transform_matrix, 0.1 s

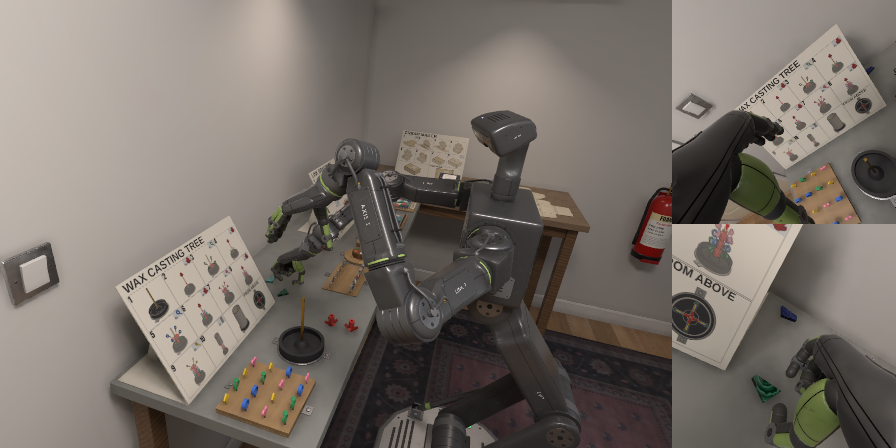R 597 87 33, 1 12 -99, 100 -8 0, 20, tips 17 23 106, 17 71 108, 7 44 74, -10 40 66, -22 39 60. L 428 391 359, 1 0 -100, -100 -1 -1, 96, tips 15 12 123, 21 -106 124, 4 -106 125, -13 -107 122, -28 -104 102. Base. Camera 138 1106 736, 27 -88 -40, -95 -32 7
right matrix: 0.075 0.997 0.014 0.597 0.990 -0.076 0.121 0.087 0.122 0.005 -0.993 0.033; gripper: 0.020; thumb: 0.017 0.023 0.106; index: 0.017 0.071 0.108; middle: 0.007 0.044 0.074; ring: -0.010 0.040 0.066; little: -0.022 0.039 0.060
left matrix: 0.007 -1.000 0.010 0.428 -1.000 -0.007 0.002 0.391 -0.002 -0.010 -1.000 0.359; gripper: 0.096; thumb: 0.015 0.012 0.123; index: 0.021 -0.106 0.124; middle: 0.004 -0.106 0.125; ring: -0.013 -0.107 0.122; little: -0.028 -0.104 0.102
base: 0.000 0.000 0.000

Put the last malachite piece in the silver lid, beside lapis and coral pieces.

right matrix: 0.031 0.999 0.016 0.599 0.991 -0.033 0.130 0.091 0.130 0.011 -0.991 0.017; thumb: 0.017 0.022 0.106; little: -0.021 0.039 0.060
left matrix: 0.007 -1.000 0.010 0.427 -1.000 -0.007 0.001 0.391 0.000 -0.010 -1.000 0.360
